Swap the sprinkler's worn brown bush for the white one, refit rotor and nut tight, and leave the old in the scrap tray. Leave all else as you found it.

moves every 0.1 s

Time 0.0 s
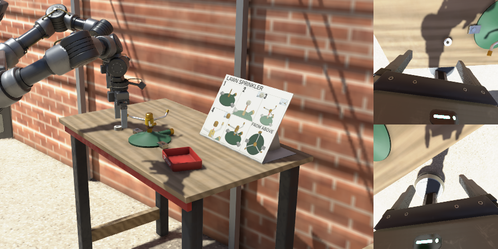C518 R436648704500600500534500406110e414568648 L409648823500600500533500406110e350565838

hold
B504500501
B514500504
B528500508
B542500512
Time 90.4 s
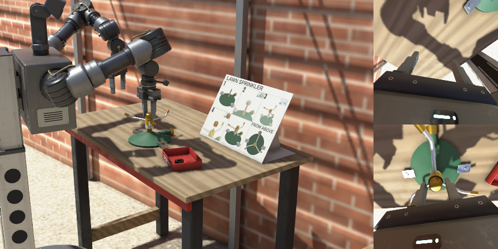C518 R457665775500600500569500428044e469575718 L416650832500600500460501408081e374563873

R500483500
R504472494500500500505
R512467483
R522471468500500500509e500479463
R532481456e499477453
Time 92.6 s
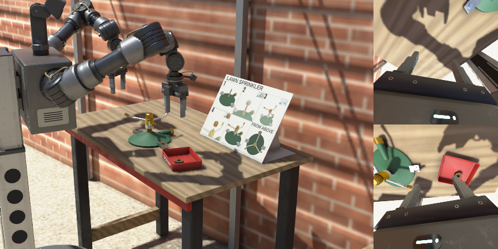C518 R487649735500600500570500428080e469565678 L416650832500600500460501408081e374563873

done
